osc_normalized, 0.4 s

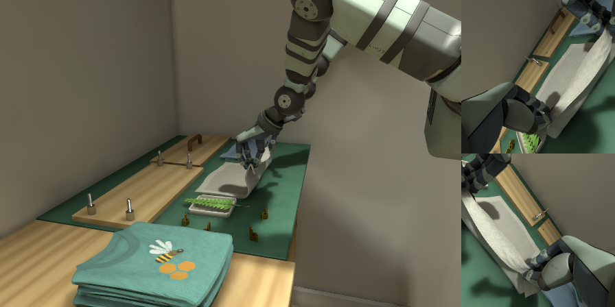R 540 -84 90, 5 0 -100, 97 24 4, 1, tips 13 23 104, 18 36 103, 3 36 104, -10 38 102. L 518 84 87, 3 0 -100, -100 0 -3, 1, tips 14 -26 105, 19 -41 105, 2 -40 106, -11 -38 103. Base. Camera 196 832 378, 43 -85 -31, -89 -45 -1

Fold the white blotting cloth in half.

[0.499, 0.061, -0.157, 0.000, 0.000, 0.000, 1.00, 0.000, 0.000, 0.000, 0.000, 0.000, 0.000, 0.000, 0.000, 0.000, 0.000, 0.000, 0.000, 0.504, 0.057, -0.152, 0.000, 0.000, 0.000, 1.00, 0.000, 0.000, 0.000, 0.000, 0.000, 0.000, 0.000, 0.000, 0.000, 0.000, 0.000, 0.000, 0.000, 0.000, 0.000]
